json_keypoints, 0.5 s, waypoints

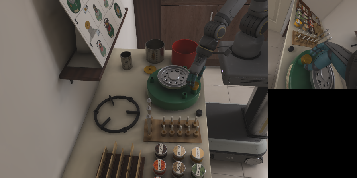R 330 321 129, 0 -1 -100, 60 80 -1, 40, tips 13 13 104, 20 65 105, 5 66 106. Base. Camera 427 1001 775, 17 -68 -71, -98 -16 -9
{"arm": {"points": [330.0, 322.2, 248.5, 311.9, 296.7, 128.9, 347.5, 344.6, 128.2], "thumb": [12.7, 13.2, 104.3], "index": [20.1, 65.0, 105.4], "middle": [4.8, 65.8, 105.8]}, "base": [0.0, 0.0, 0.000]}

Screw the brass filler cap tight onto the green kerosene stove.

{"arm": {"points": [330.1, 323.4, 249.0, 337.6, 293.2, 129.3, 323.4, 351.1, 128.6], "thumb": [12.8, 12.9, 104.3], "index": [20.1, 65.1, 105.4], "middle": [4.8, 65.9, 105.7]}, "base": [0.0, -0.3, 0.000]}
